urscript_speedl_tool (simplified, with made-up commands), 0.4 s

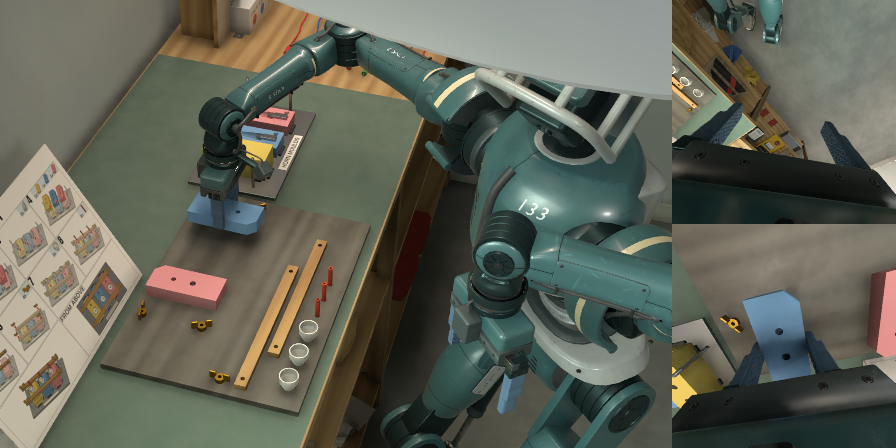R -158 1266 1455, 0 100 1, -29 1 -96, 56. L 216 991 854, 0 100 0, 42 0 -91, 110. Base. Camera 1336, 2 66 75, 100 -4 0

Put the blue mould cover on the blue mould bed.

right: speedl(in_tool([-0.038, -0.154, -0.103, -0.01, 0.02, 1.79]), a=5)
right: rq_move(149)
left: speedl(in_tool([0.000, 0.000, 0.000, 0.00, 0.00, 0.00]), a=5)
left: rq_move(0)
set_base([0.000, 0.000, 0.000])
